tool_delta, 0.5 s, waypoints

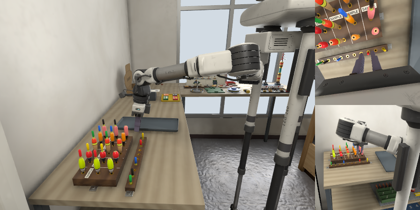R -96 347 722, -17 99 0, 7 1 100, 21. Base. Camera 457, -1 32 95, 100 2 0

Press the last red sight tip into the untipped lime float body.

R477497561500501499500 B499500500
